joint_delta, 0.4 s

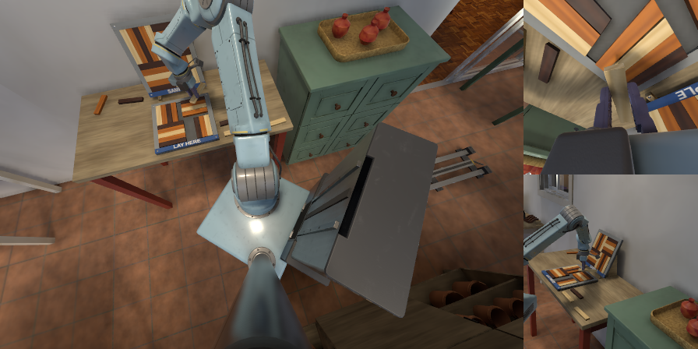R joints 55 51 44 97 -66 70 -109, 514 -261 97, -14 -6 -99, 98 15 -15, 22. Torso joints 484. Camera -33 135 685, 17 -32 -93, -88 -48 0

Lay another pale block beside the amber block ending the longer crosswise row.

R430524514468470567373478
